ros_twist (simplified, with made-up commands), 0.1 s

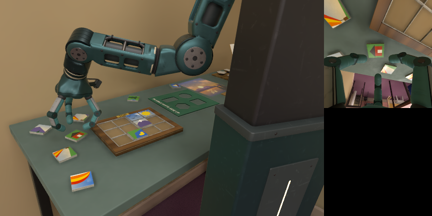R 213 393 43, -14 14 -98, -97 -23 11, 56, tips 0 -37 142, 31 18 142, -31 18 142. Base. Camera -409 350 376, 85 -31 -42, -33 -94 4

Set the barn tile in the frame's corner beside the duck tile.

twist: {linear: {x: 0.003, y: 0.015, z: -0.009}, angular: {x: 0.01, y: 0.03, z: 0.05}}
gripper: {position: 0.056}
thumb: {thumb_x: 0.000, thumb_y: 0.000, thumb_z: 0.000}
index: {index_x: 0.000, index_y: 0.000, index_z: 0.000}
middle: {middle_x: 0.000, middle_y: 0.000, middle_z: 0.000}
cmd_vel: {linear: {x: 0.000, y: 0.000}, angular: {z: 0.00}}
